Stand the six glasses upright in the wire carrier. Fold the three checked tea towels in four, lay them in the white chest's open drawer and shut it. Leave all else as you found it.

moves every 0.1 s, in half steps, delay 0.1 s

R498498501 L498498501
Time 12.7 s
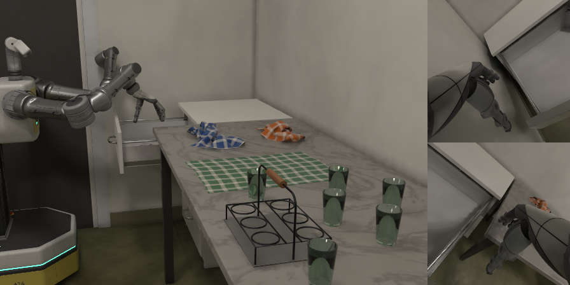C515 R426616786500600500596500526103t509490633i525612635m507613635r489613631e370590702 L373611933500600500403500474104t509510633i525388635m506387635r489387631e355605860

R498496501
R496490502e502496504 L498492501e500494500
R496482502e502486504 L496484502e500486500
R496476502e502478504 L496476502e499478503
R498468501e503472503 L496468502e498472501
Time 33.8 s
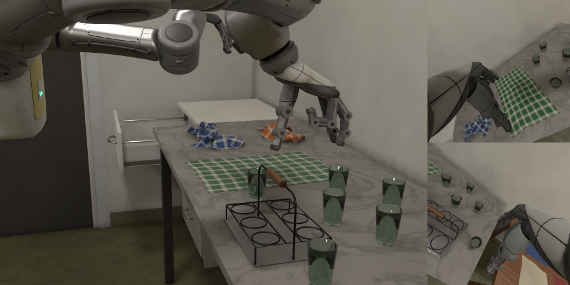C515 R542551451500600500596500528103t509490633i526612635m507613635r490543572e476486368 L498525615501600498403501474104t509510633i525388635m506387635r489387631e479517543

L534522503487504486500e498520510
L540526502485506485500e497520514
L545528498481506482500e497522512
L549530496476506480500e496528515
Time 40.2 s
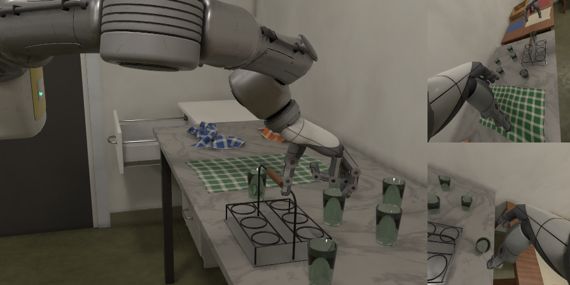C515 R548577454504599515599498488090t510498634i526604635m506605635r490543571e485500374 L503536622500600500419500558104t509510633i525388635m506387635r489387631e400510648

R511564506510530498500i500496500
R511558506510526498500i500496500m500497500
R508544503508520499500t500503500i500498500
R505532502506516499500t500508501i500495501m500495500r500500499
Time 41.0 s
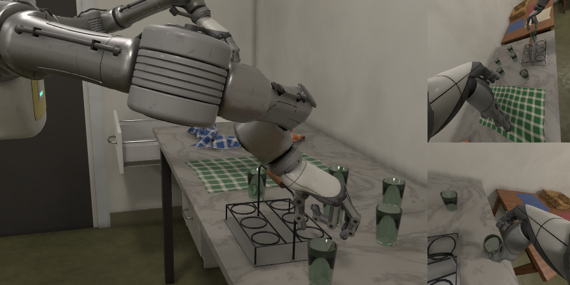C515 R553596457510597524592500460062t512514635i525592636m507592635r490543569e490514381 L503536622500600500419500558104t509510633i525388635m506387635r489387631e400510648

hold
hold
R499498498
R500498496
hold
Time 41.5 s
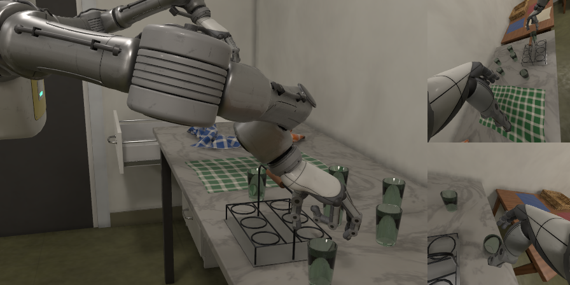C515 R553595456510597523592500460079t511503634i525599636m507598635r490543571e490514381 L503536622500600500418500558104t509510633i525388635m506387635r489387631e400510648

hold
hold
R497510499m500499500
R498522501t500505500i500498500m499497500r500500499
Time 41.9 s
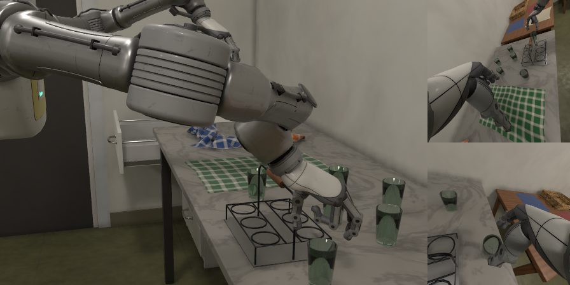C515 R553596456510597524592500460079t511503634i525599636m507598635r490543571e490514380 L502536622500600500419500558104t509510633i525388635m506387635r489387631e400510648

R498532501t500501500i500499500m500499500r499500500
R498536501499502498500t500503500i500497500m500498500
R496536500t500504500m500497500
R497532499t500500499i500499500m500499500
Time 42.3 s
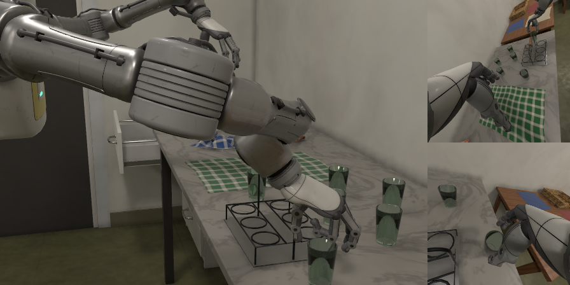C515 R553603457510597523591500459074t511506634i525597636m507596635r489543571e491518382 L503536622500600500418500558104t509510633i525388635m506387635r489387631e400510648

R498526501t500500499m500499500
R498520501t500499500i500499500
R497510499
hold
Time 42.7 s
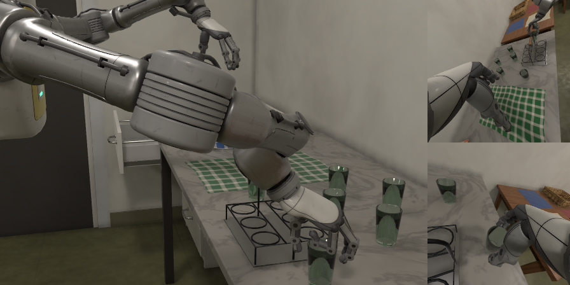C515 R553608457511597523591500459072t511507634i525596636m507595635r489543571e491522383 L503536622500600500419500558104t509510633i525388635m506387635r489387631e400510648

hold
Rt500502500i500499500m500498500
Rt501505500i500496500m500495500
Rt501508500i500492500m500492500
Rt502510500i500490500m500490500
Rt502511500i500489500m500489500
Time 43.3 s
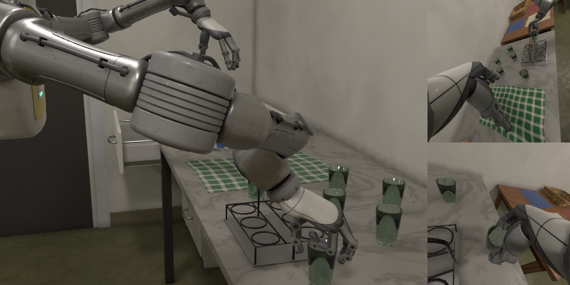C515 R553608457511597523591500459066t512510634i525593636m507591635r489543571e491522383 L502536622500600500419500558104t509510633i525388635m506387635r489387631e400510648

Rt501509500i500495500m500495500
Rt500498500i500499500m500501500
Rt500505499i500497499m500497499r501500499
Rt501511498i499494499m500493498r501500497
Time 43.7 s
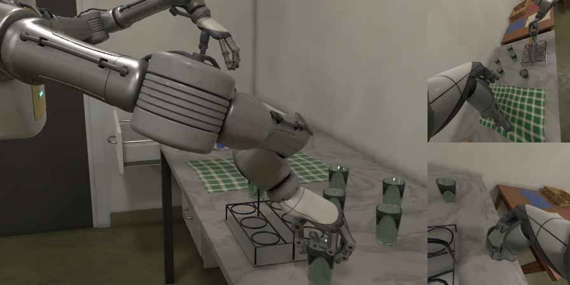C515 R553608457511597523591500459051t513517634i526584636m507584636r489543571e491522383 L503536622500600500419500558104t509510633i525388635m506387635r489387631e400510648

Rt501518498i499492499m500490498
Rt501517498r500500497
Rt501518497i499491499m499490498r500500497
Rt501517497i499490499r500500497
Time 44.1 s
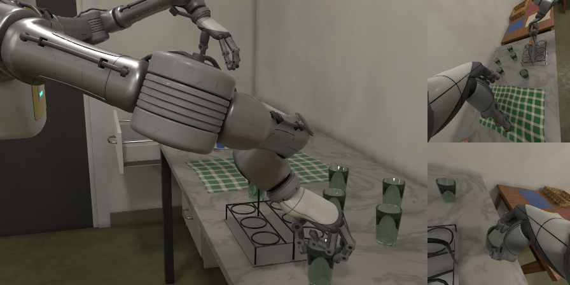C515 R553608457511597523591500459048t513518634i525583635m507583635r490543568e491522383 L503536622500600500419500558104t509510633i525388635m506387635r489387631e400510648

Rt501517497r500500497
Rt501517497r500500497
R497494499t501518497m500491498r500501497
R497480499t501518497r500501497
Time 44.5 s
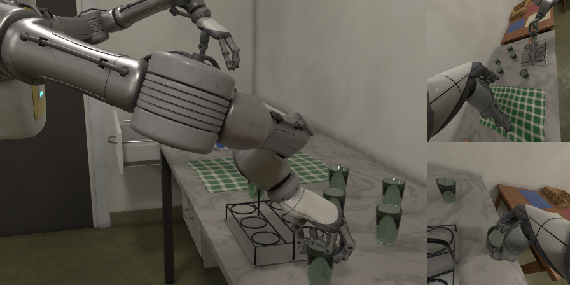C515 R553608457511597523591500459048t513518634i525582636m506582635r490543565e491522383 L503536622500600500419500558104t509510633i525388635m506387635r489387631e400510648

R496462500t501518497
R482450504500506500500t501518497r500501498
R465446509500512500500t501518497
R449452513500518500500t501518497r499502499
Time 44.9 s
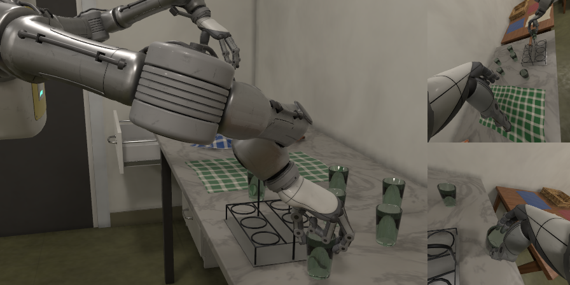C515 R551602457511597523591500458048t513518634i525582636m506582635r490545561e491519382 L503536622500600500419500558104t509510633i525388635m506387635r489387631e400510648

R439462516500522500500t501518497
R434472520501524502500t500518497e515500520
R437474525501526502500t500518497e522504530
R448482540498526501500t500518497
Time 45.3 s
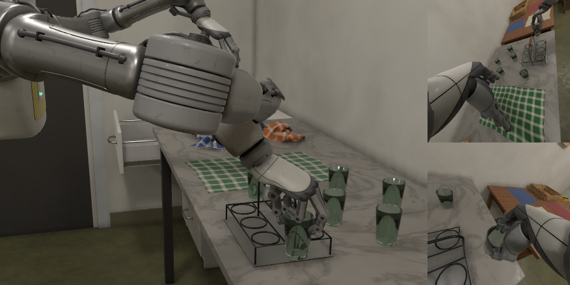C515 R542594459515597522585499447048t513518634i525582636m506582635r489546560e492517383 L502536622500600500418500558104t509510633i525388635m506387635r489387631e400510648

R461490556498524501500t500518497
R473498568500524500500t500518497
R481500572500524500500t500518497e543526595
R484502568501522502500t500518497e542508595
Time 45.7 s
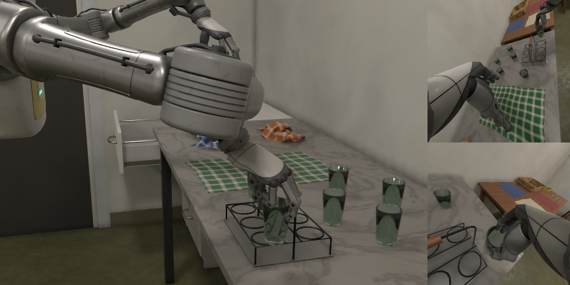C515 R532591471519596519572500430048t513518634i525582636m506582635r489546560e499522396 L503536622500600500419500558104t509510633i525388635m506387635r489387631e400509648

R486504558499518503500t500518497e535496585
R490508542500512500500t500518497e523496564
R493510525500508500500t500518497e514498542
R495508509t500518497
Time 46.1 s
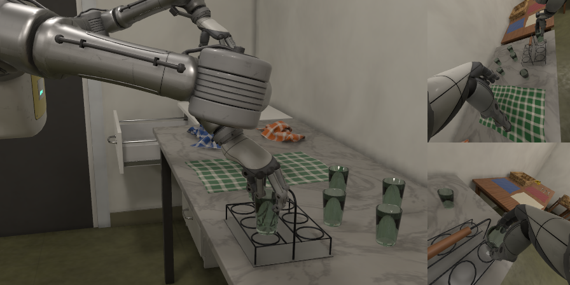C515 R529593483520597516562500421048t513518634i525582636m506582635r489546560e506522413 L503536622500600500419500558104t509510633i525388635m506387635r489387631e400509648

Rt500518497
Rt500518497
Rt500518497
Rt500518497
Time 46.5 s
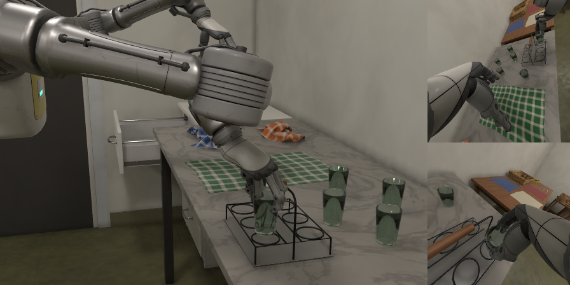C515 R529594484520597515560500420048t513518634i525582636m506582635r489546560e506523415 L502536622500600500419500558104t509510633i525388635m506387635r489387631e400509648

R499502498t500518497
R499506498t499518497e503492507
R499508498t499518497e505488511
R499508498t499518497e505490511
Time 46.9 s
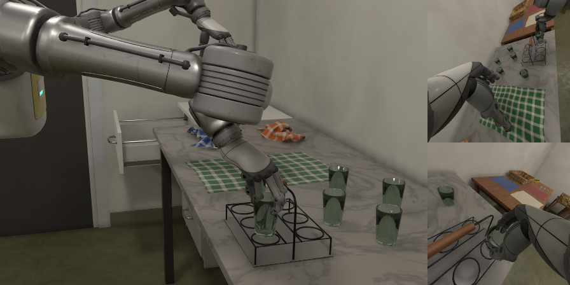C515 R529595485520597515561500420048t513518634i525582636m506582635r489546560e507522416 L502536622500600500418500558104t509510633i525388635m506387635r489387631e400509648

R497510497t499518497e502498506
R498508496t499518497
R498508496t499518497
R497510499t499518497
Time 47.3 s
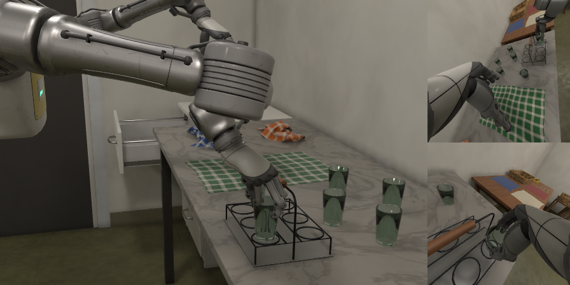C515 R529597485520597515561500420048t513518634i525582636m506582635r489546560e507521417 L502536622500600500419500558104t509510633i525388635m506387635r489387631e400509648

R497510499t499518497
R499510498t499518497
R498510496t499518497
R498510496t499518497
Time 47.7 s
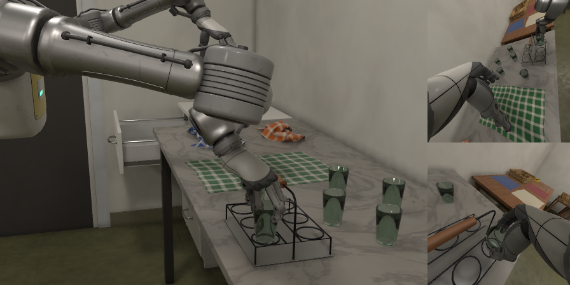C515 R529600485520597515561500420048t513518634i525582636m506582635r489546560e507522417 L502536622500600500419500558104t509510633i525388635m506387635r489387631e400509648

R498510496t499518497m501491498
R499510498t499518497
R499510498t499518497
R497508499499500498500t499518497
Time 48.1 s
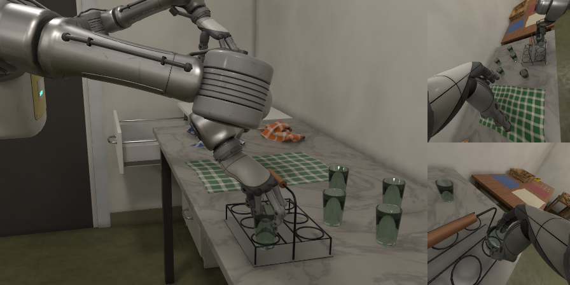C515 R529603485520597515561500420048t513518634i525582636m507582636r489546560e507524418 L502536622500600500419500558104t509510633i525388635m506387635r489387631e400509648

R497508497t499518497
R498508496t499518497
R499510498t499518497
R499510498t499518497
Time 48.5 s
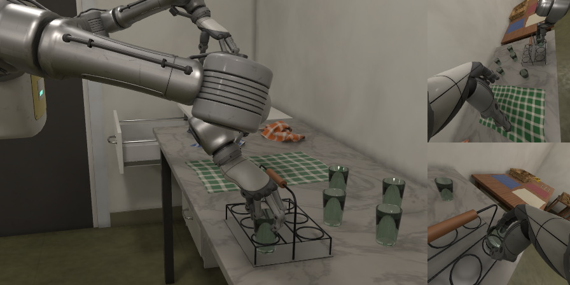C515 R529605485521597515561499420048t513518634i525582636m508582636r489546560e506525418 L502536622500600500419500558104t509510633i525388635m506387635r489387631e400509648

R499510498t499518497m499491498
R499508498t499518497
R497508497t499518497
R497506497t499518497
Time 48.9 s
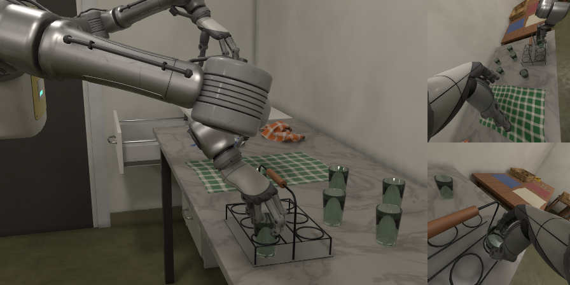C515 R529607485521597515561499420048t513518634i525582636m507582636r489546560e506527419 L502536622500600500419500558104t509510633i525388635m506387635r489387631e400509648

R497504497t499518497
R499498498t499518497
Rt499518497
Rt499518497
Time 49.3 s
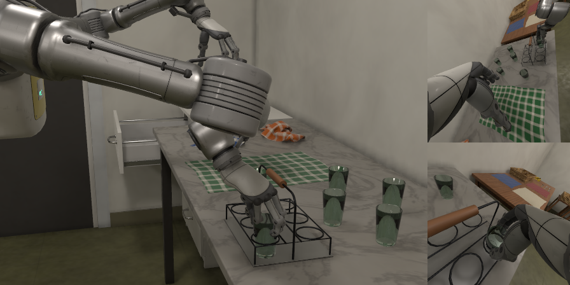C515 R529607485521597515561499420048t513518634i525582636m507582636r489546560e506527419 L502536622500600500418500558104t509510633i525388635m506387635r489387631e400509648

Rt499518497
Rt499518497
Rt499518497
Rt499511498i500495499m500495498
Rt500502500i500499500m500499500
Rt500499500i500501500m500501500
hold
Rt500499500i500501500m500501500
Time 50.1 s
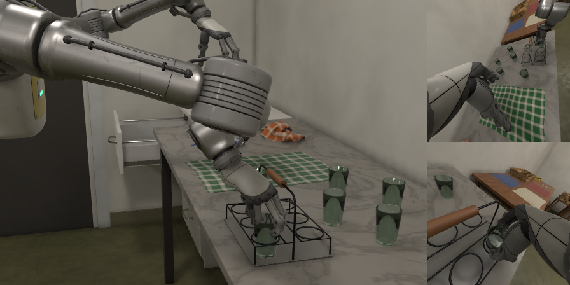C515 R529607485521597515561499420051t513516634i526584636m507584636r489546560e506527419 L502536622500600500419500558104t509510633i525388635m506387635r489387631e400509648

Ri500501500m500501500
Rt499496500i500504500m500504500
Rt499495500i500507500m500506500r500498504
Ri500505500r501497507
Rt500499500r501497507
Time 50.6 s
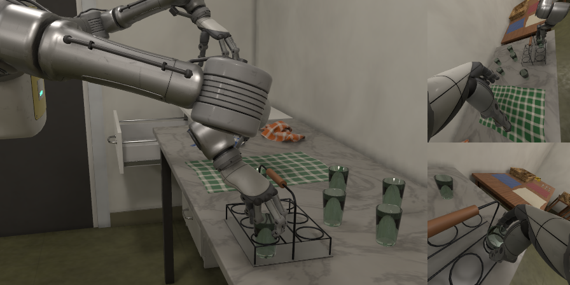C515 R529607485521597515561499420058t512513634i526588636m507587636r489546561e506527419 L502536622500600500419500558104t509510633i525388635m506387635r489387631e400509648

R498492496r500499506
R498476496r500500504
R497456497
R497438499r500500502e509454500
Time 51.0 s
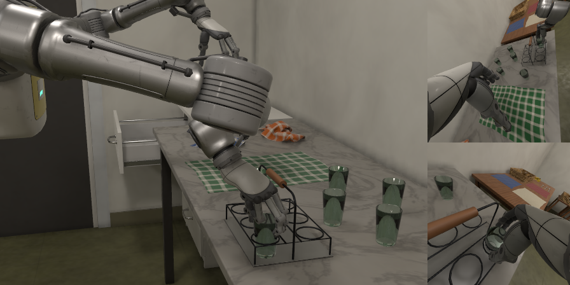C515 R529606485521597515561499420062t512512634i526590636m507590636r489543569e506526419 L502536622500600500419500558104t509510633i525388635m506387635r489387631e400509648

R497428497e512432503
R494426496
R492428497
R494434496e504446498
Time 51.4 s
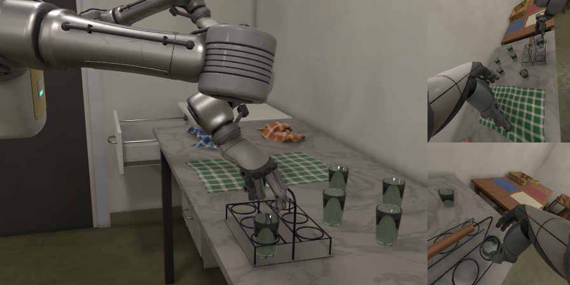C515 R528591484521597515561499420062t512512634i526590636m507590636r489543571e508514418 L502536622500600500419500558104t509510633i525388635m506387635r489387631e400509648

R496442495e504438505
R495454498
R495468498
hold
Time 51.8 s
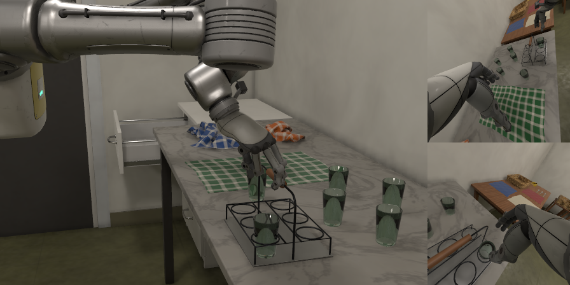C515 R527579484521597515561499420062t512512634i526590636m507590636r489543571e509503418 L502536622500600500419500558104t509510633i525388635m506387635r489387631e400509648

R498496496
hold
hold
R510482509500498500500
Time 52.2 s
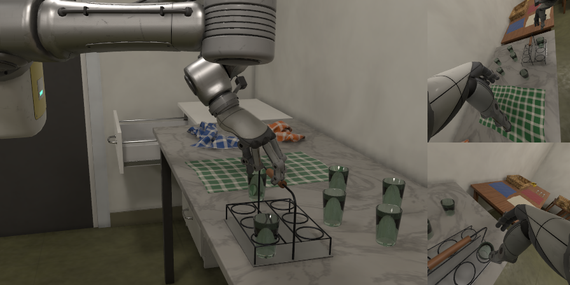C515 R527577484521597515561499420062t512512634i526590636m507590636r489543571e509502417 L503536622500600500419500558104t509510633i525388635m506387635r489387631e400509648

R521468519500494500500t500499500i500501500m500501500
R534472529500482500500
R543486534500470500500t500498500i500502500m500502500
R548494536502466499500
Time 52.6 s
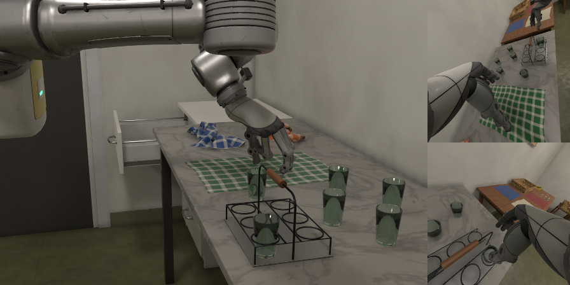C515 R533573489519597516568499426063t512511634i526591636m507591636r489543571e509499419 L502536622500600500419500558104t509510633i525388635m506387635r489387631e400509648

R549498538502466499500t500498500i500502500m500502500
R549498538502464499500
R549498538502464499500t500498500i500502500m500502500
R549498538502464499500
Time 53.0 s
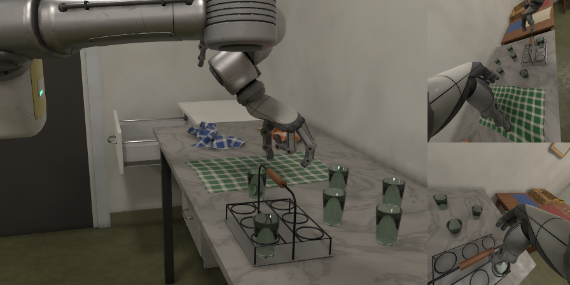C515 R543573498514597521584500446067t512509634i526593636m507593636r489543571e509497419 L503536622500600500419500558104t509510633i525388635m506387635r489387631e400509648

R549500538502464499500t500498500i500502500m500502500
R549500538502464499500t500498500
R549500538502466499500t500498500i500502500m500502500
R549498538502466499500t500498500
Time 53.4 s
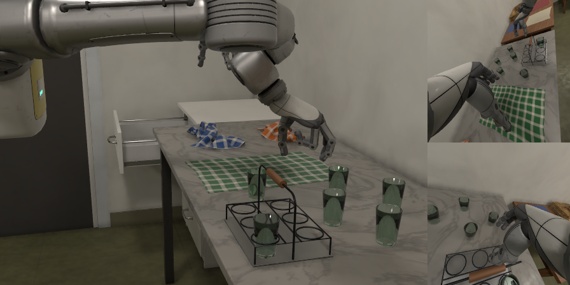C515 R553573507507597523595500469071t512507634i526595636m507595636r489543571e509497421 L502536622500600500419500558104t509510633i525388635m506387635r489387631e400509648

R549498538504464498500t500498500i500502500m500502500
R550500539504464498500
R549502538502466499500t500498500i500502500m500502500
R549516538502470499500
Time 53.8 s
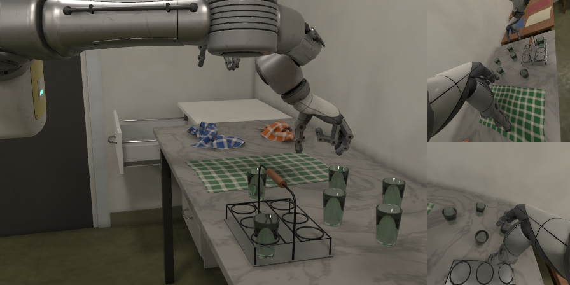C515 R564573516501597525600501494075t511506634i526597636m507597636r489543571e510500424 L502536622500600500419500558104t509510633i525388635m506387635r489387631e400509648

R546536535504476498500
R540562531504486498500
R534580522
R523588514
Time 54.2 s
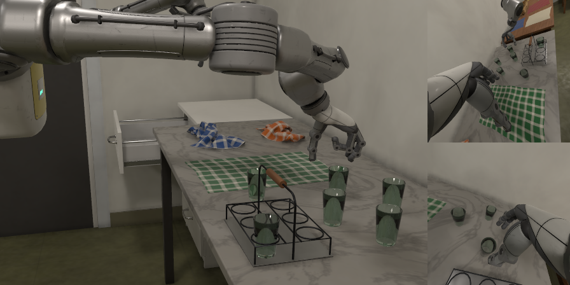C515 R573582524497597525600501509077t511505634i526598636m507598636r489543571e511507432 L502536622500600500418500558104t509510633i525388635m506387635r489387631e400509648

R512582508
R503566501
R497552499t500501500m500499500
R498542496t500502500
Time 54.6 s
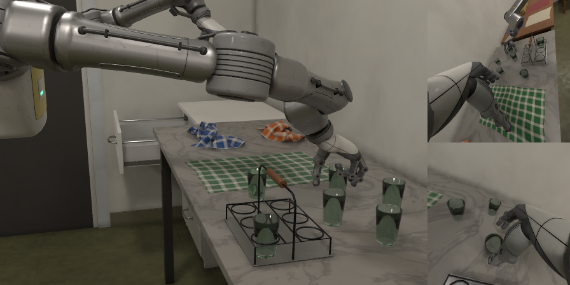C515 R576598526497597526600501509077t511505634i526598636m507598636r489543571e510518438 L503536622500600500419500558104t509510633i525388635m506387635r489387631e400509648

R497538497t500507500i500498500m500496500r500500498
R497530497t500501500m500498500r500501500
R498524496t500502500i500499500m500498500r500501500
R497516497t500507500i500496500m500496499r500500499
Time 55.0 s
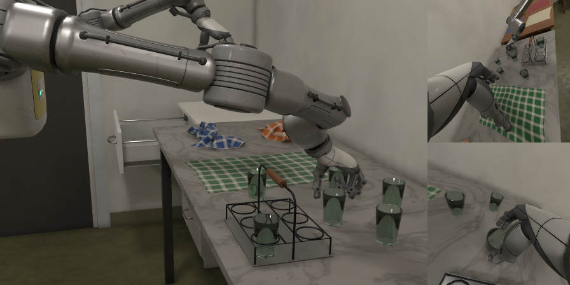C515 R576606526497597526600501509071t512508634i526596636m507595636r489544571e509523441 L502536622500600500418500558104t509510633i525388635m506387635r489387631e400509648

R497510499t500499500i500498500m500499500r500499500
Rm500501500
Rr500500501
hold
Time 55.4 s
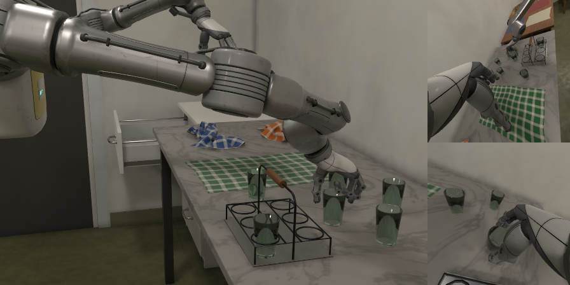C515 R576608526497597526600501509070t512508634i526594636m507594635r489543571e509525442 L502536622500600500419500558104t509510633i525388635m506387635r489387631e400509648

Rt500503500i500498500m500496500
Rt501507500i500494500m500492500
Rt502510500i500491500m500489500
R497498497t502510500i500490500m500489500
Rt502509500i500490500m500495500
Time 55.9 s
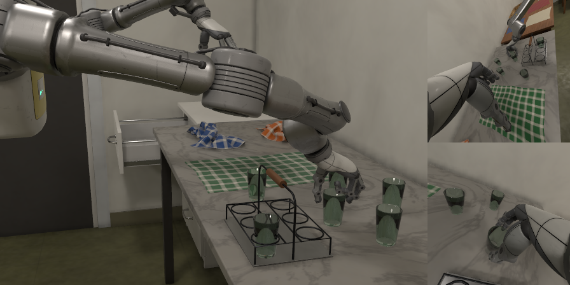C515 R576608526497597526600500509058t512513634i526589636m507587635r489543571e509525442 L502536622500600500419500558104t509510633i525388635m506387635r489387631e400509648

Rt500498500i500495500m500501500
Rt500501499i500499499m500497499
Rt500509499i499497499m500494499r500500498
Rt501517498i499494499m500491498r500500497
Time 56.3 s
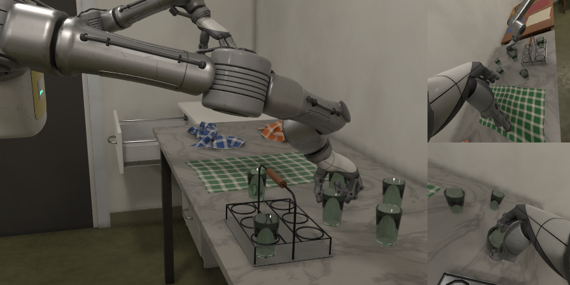C515 R576608526497597526600500509051t513516634i526582636m507585636r489543571e509525441 L502536622500600500419500558104t509510633i525388635m506387635r489387631e400509648

Rt501518497i499493499r500500497
Rt501518497i499491499m500490498r500500497
Rt501518497m499489498r500500497
Rt501517497r500500497
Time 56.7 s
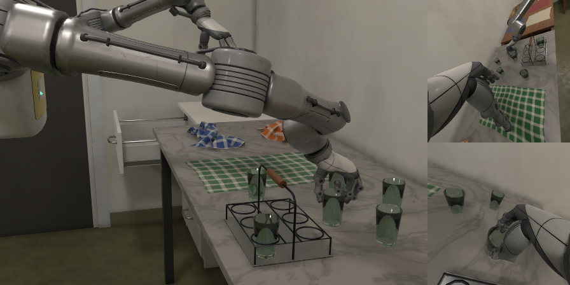C515 R576608526497597526600500509048t513518634i526582635m507583635r489544568e509525441 L502536622500600500419500558104t509510633i525388635m506387635r489387631e400509648

Rt501517497r500501497
Rt501517497r500501497
Rt501518497r500501497
Rt501518497r500501497
